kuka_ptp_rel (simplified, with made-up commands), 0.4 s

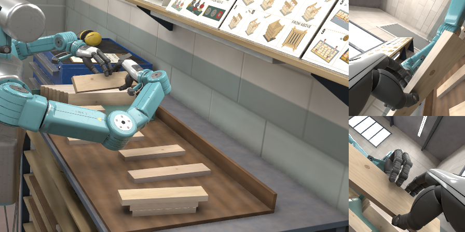R joints 84 9 -53 68 133 -61 -63, 524 114 213, -19 76 -62, -15 60 78, 51, tips 14 13 124, 21 80 125, 4 80 125. L joints 91 71 -60 132 98 -29 -15, 471 120 228, 48 -48 -74, -18 77 -61, 25, tips 15 -26 124, 21 -68 125, 4 -66 125. Torso joints 203. Base. Camera -123 -1660 696, 42 85 -31, 90 -42 10

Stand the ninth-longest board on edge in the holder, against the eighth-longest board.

R: PTP_REL {A1 0.00, A2 -0.02, A3 0.02, A4 -0.10, A5 0.02, A6 -0.06, A7 -0.05}
R: GRIP(37.0)
L: PTP_REL {A1 -0.41, A2 -0.52, A3 -0.60, A4 0.23, A5 -1.99, A6 0.52, A7 1.21}
L: GRIP(13.1)
L: SET_thumb({thumb_x 0.2, thumb_y -4.9, thumb_z 0.1})
L: SET_index({index_x 0.0, index_y 4.9, index_z 0.0})
L: SET_middle({middle_x 0.0, middle_y 6.2, middle_z 0.1})
